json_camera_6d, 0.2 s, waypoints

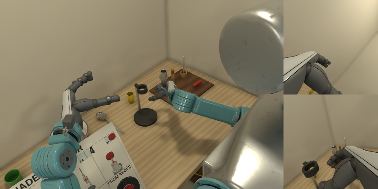R 56 -5 1067, -67 24 70, 46 -61 64, 49, tips 15 13 125, 24 76 126, 6 77 125. L -105 -19 656, 73 -46 50, 68 51 -52, 96, tips 15 12 123, 21 -106 124, 4 -106 125. Base. Camera 857, -10 -76 -65
{"right": {"position": [0.056, -0.005, 1.067], "rotation": [-0.583, -0.755, -0.299, 0.460, -0.611, 0.645], "gripper": 0.049, "thumb": [0.015, 0.013, 0.125], "index": [0.024, 0.076, 0.126], "middle": [0.006, 0.077, 0.125]}, "left": {"position": [-0.105, -0.019, 0.656], "rotation": [0.017, -0.724, -0.690, 0.679, 0.515, -0.523], "gripper": 0.096, "thumb": [0.015, 0.012, 0.123], "index": [0.021, -0.106, 0.124], "middle": [0.004, -0.106, 0.125]}, "base": [0.000, 0.000, 0.000]}

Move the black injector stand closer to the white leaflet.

{"right": {"position": [0.051, -0.001, 1.075], "rotation": [-0.573, -0.778, -0.256, 0.528, -0.590, 0.611], "gripper": 0.041, "thumb": [0.015, 0.021, 0.124], "index": [0.023, 0.070, 0.125], "middle": [0.006, 0.071, 0.124]}, "left": {"position": [-0.105, -0.019, 0.656], "rotation": [0.017, -0.724, -0.690, 0.679, 0.515, -0.524], "gripper": 0.096, "thumb": [0.015, 0.012, 0.123], "index": [0.021, -0.106, 0.124], "middle": [0.004, -0.106, 0.125]}, "base": [0.000, 0.000, 0.000]}
